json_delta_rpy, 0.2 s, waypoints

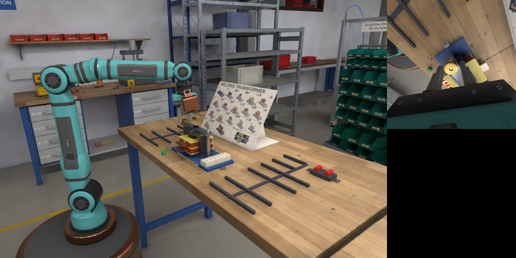R 426 -374 145, 0 0 -100, 80 -60 0, 39. Base. Camera -443 -1233 495, 70 65 -31, 67 -74 -3

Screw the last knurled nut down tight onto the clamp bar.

{"arm": {"position": {"x": 0.6, "y": -0.2, "z": 14.6}}, "base": {"forward": -0.1, "left": -0.1, "turn_left": 0.0}}
